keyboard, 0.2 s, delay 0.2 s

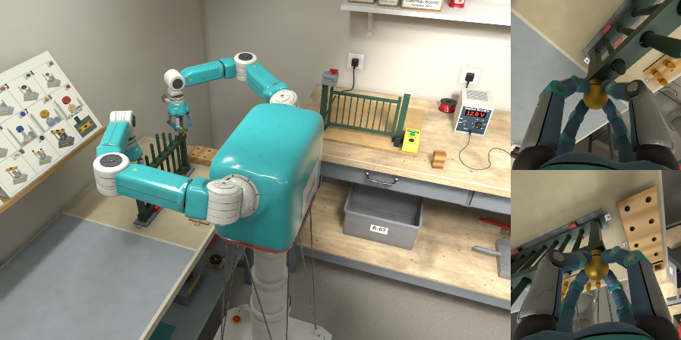R -316 910 1535, -1 100 0, 100 1 2, 23, tips 0 -16 122, 17 0 122, 0 20 123, -19 0 122. L -435 911 1222, 1 100 -1, 38 1 92, 23, tips 0 17 123, 18 0 123, 0 -19 123, -18 0 123. Base. Camera 1132, -1 59 81, 100 1 0

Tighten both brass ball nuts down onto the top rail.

R> d1 r1 e24 x15 L> e23 x15 thumb 0 0 -1 index -1 -1 -1 middle 0 1 -1 ring 2 -1 -2
